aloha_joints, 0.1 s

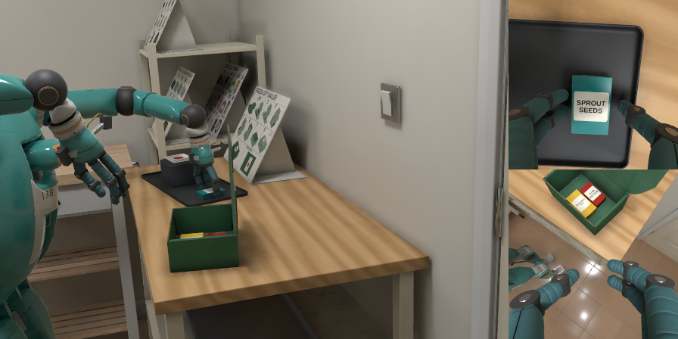R joints 80 118 -64 118 -55 66 -122, 374 -385 218, 29 32 -90, 76 -65 2, 36, tips 0 -27 146, 12 26 147, -12 26 147. L joints 80 59 -71 90 -101 82 -16, 542 252 23, 13 8 -99, 43 -90 -1, 63, tips 0 40 146, 12 -40 147, -12 -40 147. Torso joints 478. Base. Camera 625 -1536 539, 3 97 -25, 100 -5 -6
[1.399, 1.026, -1.231, 1.566, -1.769, 1.431, -0.272, 0.50, 0.000, 0.040, 0.146, 0.012, -0.040, 0.147, -0.012, -0.040, 0.147, 1.405, 2.067, -1.122, 2.052, -0.963, 1.158, -2.123, 0.28, 0.000, -0.027, 0.146, 0.012, 0.026, 0.147, -0.012, 0.026, 0.147, 0.478, 0.000, 0.000, 0.000]

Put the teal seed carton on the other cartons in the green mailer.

[1.397, 1.026, -1.231, 1.567, -1.772, 1.428, -0.271, 0.49, 0.000, 0.040, 0.146, 0.012, -0.039, 0.147, -0.012, -0.039, 0.147, 1.404, 2.066, -1.122, 2.052, -0.963, 1.158, -2.123, 0.28, 0.000, -0.027, 0.146, 0.012, 0.026, 0.147, -0.012, 0.026, 0.147, 0.478, 0.000, 0.000, 0.000]
